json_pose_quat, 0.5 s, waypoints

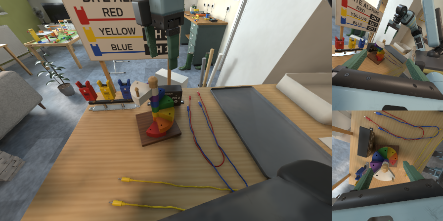R 517 -91 307, 4 -10 -99, -94 -33 0, 83. L 318 323 328, 46 -88 -7, -86 -46 23, 110. Base. Head -15 46. Camera 219 -21 421, 67 -18 -72, -26 -97 0
{"right": {"position": [0.517, -0.091, 0.307], "rotation": [0.028, 0.814, -0.579, 0.043], "gripper": 0.083}, "left": {"position": [0.318, 0.323, 0.328], "rotation": [0.420, 0.665, -0.303, 0.537], "gripper": 0.110}, "base": [0.000, 0.000, 0.000], "head": [-0.264, 0.804]}

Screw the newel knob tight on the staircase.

{"right": {"position": [0.500, -0.142, 0.326], "rotation": [0.044, 0.934, -0.327, 0.140], "gripper": 0.095}, "head": [-0.267, 0.803]}
